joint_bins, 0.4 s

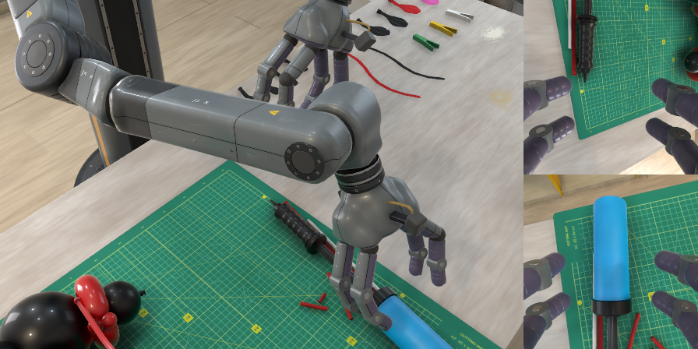R joints 60 26 -40 55 -142 70 -64, 901 -239 110, 51 -3 -86, -19 -98 -8, 84, tips 22 -52 176, 22 51 175, -22 52 176, -22 -52 176. L joints 51 14 -49 104 63 -93 150, 617 -134 209, 7 -49 -87, -15 -87 48, 75, tips 22 48 176, 22 -47 175, -22 -47 176, -22 47 176. Torso joints 583. Camera 1028 -659 757, -47 51 -72, 74 68 0

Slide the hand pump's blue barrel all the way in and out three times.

127 143 129 162 134 150 139 141 128 128 128 128 128 128 128 128 128 128 128 128 128 128 128 128 128 128 128 127 128 128 128 128 128 128 128 128 128 128 128 128 128
